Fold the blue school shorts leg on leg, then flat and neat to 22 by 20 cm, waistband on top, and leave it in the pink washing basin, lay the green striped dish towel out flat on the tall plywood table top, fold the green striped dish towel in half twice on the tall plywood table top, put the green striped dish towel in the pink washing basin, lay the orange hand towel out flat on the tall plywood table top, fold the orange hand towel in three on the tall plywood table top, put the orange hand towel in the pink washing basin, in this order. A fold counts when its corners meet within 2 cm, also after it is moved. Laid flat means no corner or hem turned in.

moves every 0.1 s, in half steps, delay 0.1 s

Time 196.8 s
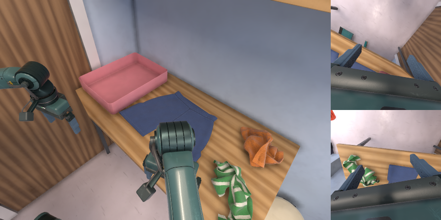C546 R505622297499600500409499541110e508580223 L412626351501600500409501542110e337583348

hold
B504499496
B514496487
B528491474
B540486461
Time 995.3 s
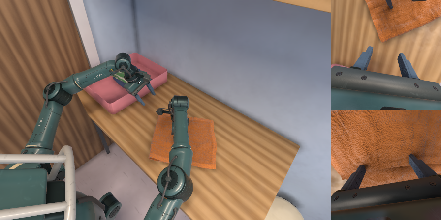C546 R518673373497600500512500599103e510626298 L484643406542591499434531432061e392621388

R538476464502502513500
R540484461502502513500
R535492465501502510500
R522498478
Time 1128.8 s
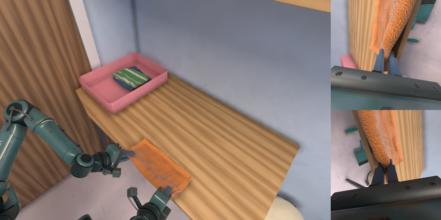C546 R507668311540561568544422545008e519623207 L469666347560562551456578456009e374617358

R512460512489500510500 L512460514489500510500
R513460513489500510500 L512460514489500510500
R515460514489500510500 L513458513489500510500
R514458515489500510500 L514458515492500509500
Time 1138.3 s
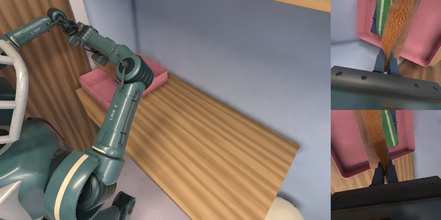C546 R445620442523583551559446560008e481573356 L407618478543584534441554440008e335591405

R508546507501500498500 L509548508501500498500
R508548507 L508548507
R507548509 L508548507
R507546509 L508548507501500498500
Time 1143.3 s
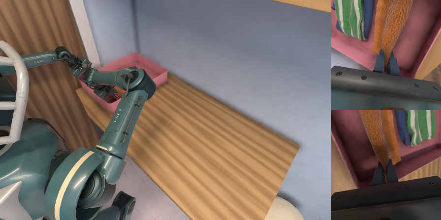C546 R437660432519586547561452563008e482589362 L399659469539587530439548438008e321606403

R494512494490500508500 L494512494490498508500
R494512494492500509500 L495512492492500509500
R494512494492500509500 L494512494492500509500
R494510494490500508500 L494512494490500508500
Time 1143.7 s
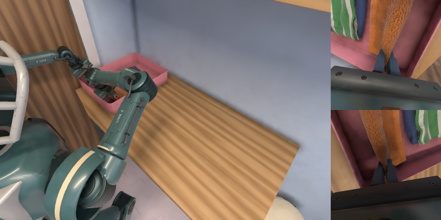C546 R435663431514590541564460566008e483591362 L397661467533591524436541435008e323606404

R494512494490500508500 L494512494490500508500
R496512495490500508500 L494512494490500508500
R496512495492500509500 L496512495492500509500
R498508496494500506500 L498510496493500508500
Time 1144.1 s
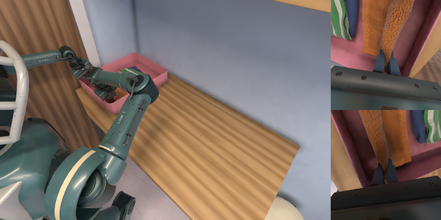C546 R434665430508593535566468568008e484594363 L396664466528594518434533432008e326606405

hold
hold
hold
R500500500
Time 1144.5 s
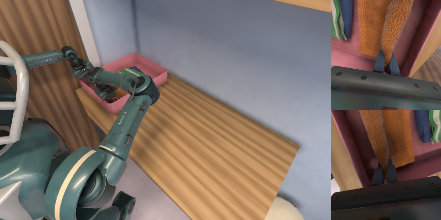C546 R434666430507594534567471568008e484594363 L396665466526595516433530432008e327606405

hold
R498504499496500502500 L497502501496500502500
R498508499492500505500 L498506499494500506500
R498510499490500505500 L498510499490500508500
R497512498487500506500 L498512499489500510500
R497512498487502506500 L498512499489500510500
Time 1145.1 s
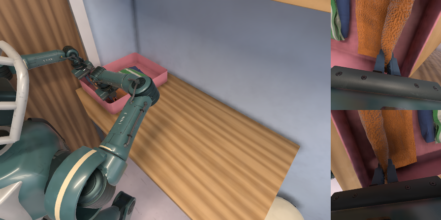C546 R434668430504596529568476570008e484597364 L396666466522597511432523430008e331606407

R498512499487502506500 L498512499490500508500
R499512497487500506500 L497512498490500508500
R499514497489500507500 L497512498490500508500
R498512499490500508500 L498512499490502508500
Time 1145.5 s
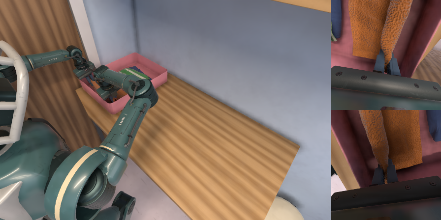C546 R433670429500598520569486571008e483600364 L395669466516599504431514429008e337607408

R498512499491502507500 L498512499490500508500
R500512500491500504500 L499512497493500508500
R500512500491500504500 L498510499494500506500
R500510500492500505500 L498508499494500506500
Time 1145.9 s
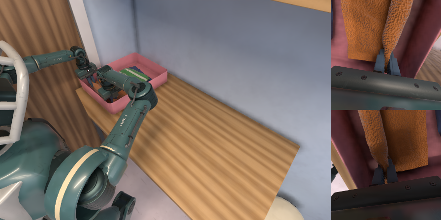C546 R433673429496599513570494571008e482603365 L395671465511599499430507429008e341608408

L500506500
R500502500
hold
hold
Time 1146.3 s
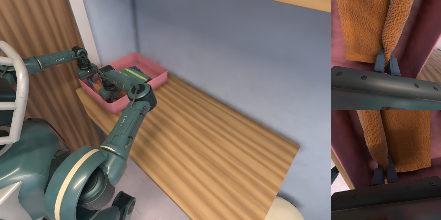C546 R433674429494599511570496571008e482604365 L395672465509600497430504429008e343609409

R500502500500500500497
hold
R500502500499500502510 L498502499500500500503
R499500497499500502503 L498502499499500502500
R499498497499500502507 L497500498499500502507
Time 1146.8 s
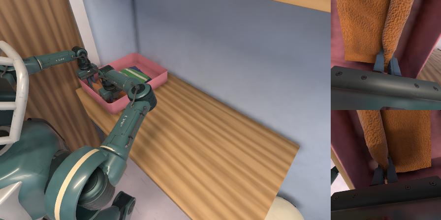C546 R433674429494599511570497571015e483604365 L395672465509600497430504429012e343609409

R497496498499500502500 L498498496499500502500
R497498498497500501509 L497496498499500502504
R496498495497500501500 L498496496
R496496495499500502505 L496496495497500501505
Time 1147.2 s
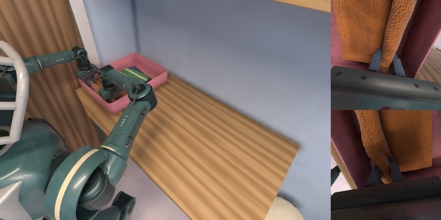C546 R432673428493599510570498571023e482604365 L394672464507600496430502429023e343608409

R496496495499500502500 L495496497
R496496495499500502500 L498494496499500502503
R496494495499500502500 L498492496499500502500
R497492498499500502503 L498492496
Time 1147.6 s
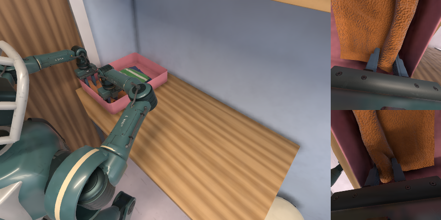C546 R431672427492599509570499571028e483604365 L393670463506600495430501429031e342608409

R498490499 L498492499
R500488500 L500490500
R500488500 L500488500
R500490500 L498488499
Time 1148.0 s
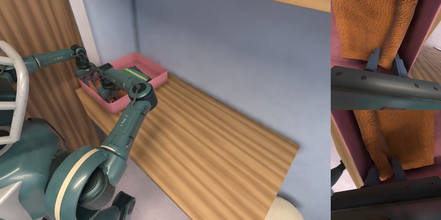C546 R431670427491599509570500571031e483603365 L393668463506600494430500429031e342607408

R500490500 L498488499
R500488500 L500488500
R500488500 L500488500
R500488500 L500488500
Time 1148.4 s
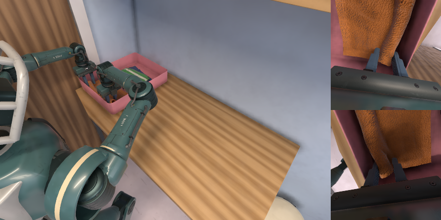C546 R431668427491599509570500571031e483601365 L393666463506600494430500429031e341606408

R500488500 L500488500
R498488499 L500490500
R498488499 L500490500
R500490500 L500488500
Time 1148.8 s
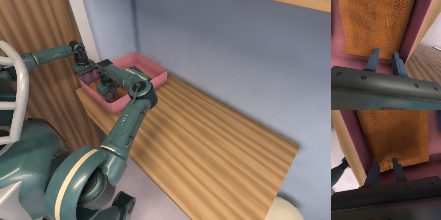C546 R431665427491599509570500571031e483600364 L393664463506600494430500429031e341605408

R501490498 L500488500
R501488498500500500503 L500488500500500500503
R500488500 L500488500
R499488502501500498500e496486500 L500488500
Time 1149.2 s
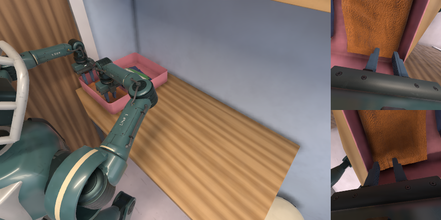C546 R431663427491599509570500571034e483599364 L393661463506600494430500429034e341603408

R499488502 L499488502
R500488500 L500488500501500498500
R501490498 L500490500
R500488500 L500490500
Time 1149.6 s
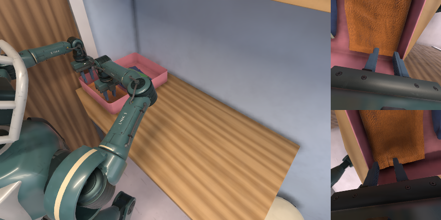C546 R431660427492599509570499571034e483597364 L393658463507600495430501429034e341602408

R500488500 L500488500
R500488500501500498500 L502488501
R500488500 L502488501
R500488500 L500488500503500499500
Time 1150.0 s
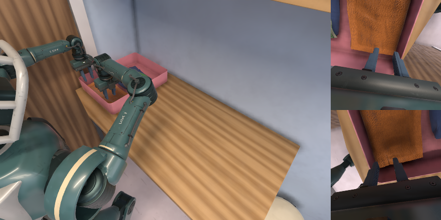C546 R431658427492599510570498571034e483595364 L393656463507600495430501429034e341601408

R502488501 L500488500
R502488501 L500488500
R500488500 L500488500
R500490500503500499500 L500488500
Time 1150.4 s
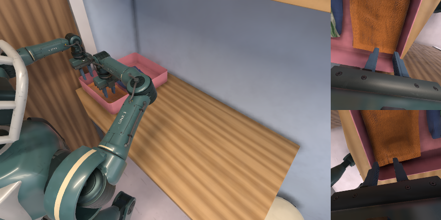C546 R431655427492599510570498571034e483594364 L393654463507600496430502429034e340600408

R500490500 L500488500
R502488501 L502488501501500498500
R500488500 L502488501
R500488500 L500488500
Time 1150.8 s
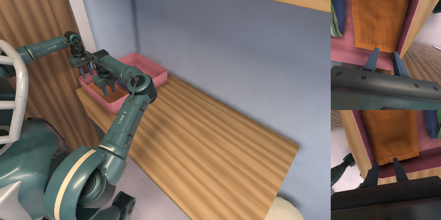C546 R431653427493599511570497571034e483593363 L393651463508600496430503429034e340599407

R500488500 L500488500
R500488500501500498500 L500490500
R500490500 L500492500
hold
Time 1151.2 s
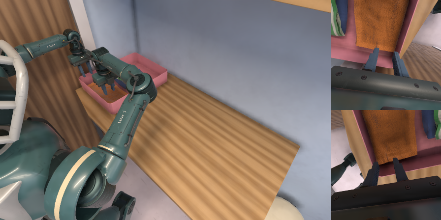C546 R431650427493599511570497571034e483591363 L393649463508600496430503429034e340598407

L500498500
hold
hold
R498496499501500498507 L498496499501500498507
R498492499501500498522 L498490499502500497523
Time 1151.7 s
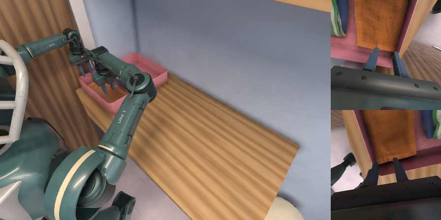C546 R431650427493599511570496571035e482591363 L393648463508600496430503429034e340598407

R498484496504500498500 L497482498503500495500
R496478495507500497523 L498478496506500494526
R496474495508500495500 L496474495506500494500
R494474494508500495523 L496474495504500493524e477484491
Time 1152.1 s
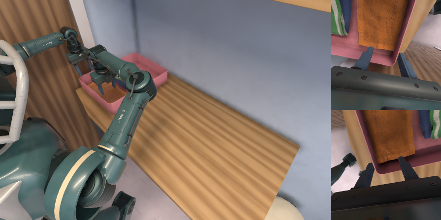C546 R430646426496599515570493571069e483588362 L392644463512599499430508429068e336596406

R496474495507500497500 L496476495504500493500
R494476494507500497523 L496476495506500494523
R495476497508500495500 L495476497506500494500
R495478497508500495514 L496476495504500493514
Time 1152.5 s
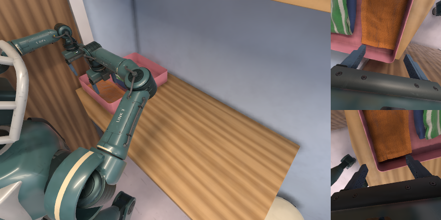C546 R429641425499598520570487571101e483584360 L391639462516599503431514429101e331593405

R497482498 L498482496503500495500
R498486496503500499500 L498486499502500497500
R499494497501500498500
R500498500 L498498499
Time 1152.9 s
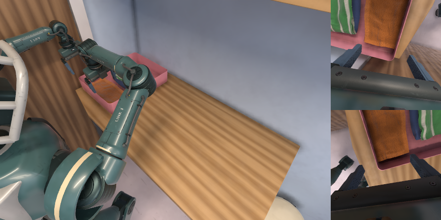C546 R429637425500597523569483570110e482582360 L391635461520598505431518430110e329593404

hold
L500500500
B499500500
B492500500
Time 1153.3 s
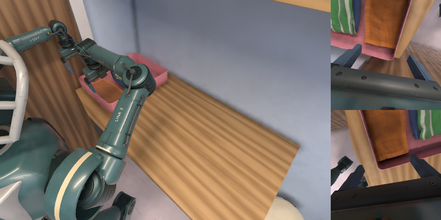C546 R429637425501597523569483570110e482582360 L391635461520598505431518430110e329593404

B480500500
B466500500
B454500500
B444500500
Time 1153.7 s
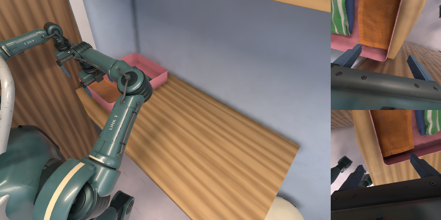C546 R424637413501597523569483570110e478582348 L386635449520598505431517430110e324593392

B438500499
B437500499
B438500500
B444500500
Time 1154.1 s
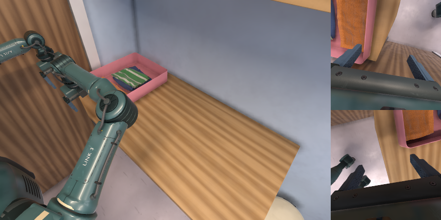C546 R415637388501597523569483570110e469582323 L378635424520598505431518430110e316593367

B452500500
B463500500
B476500500
hold
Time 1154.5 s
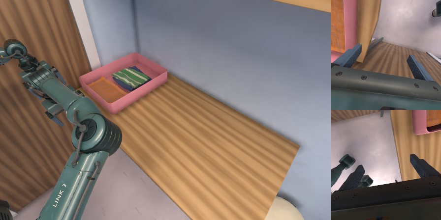C546 R410637372501597523569482570110e463582307 L372635408520598505431518430110e310593351

hold
hold
B499500500
hold
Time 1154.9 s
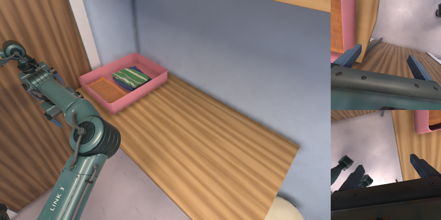C546 R410637372501597523569483570110e463582307 L372635409520598505431518430110e310593351

hold
hold
hold
hold
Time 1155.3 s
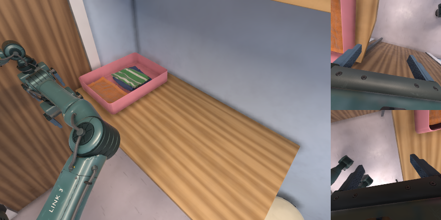C546 R410637372501597523569483570110e463582307 L372635408520598505431518430110e310593351

hold
hold
hold
hold
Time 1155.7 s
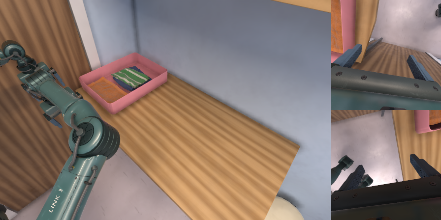C546 R410637372501597523569483570110e463582307 L372635408520598505431518430110e310593351

hold
hold
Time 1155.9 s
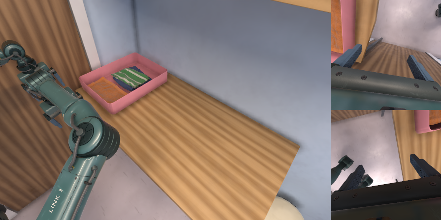C546 R410637372501597523569483570110e463582307 L372635408520598505431518430110e310593351

hold
hold
hold
hold
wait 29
done
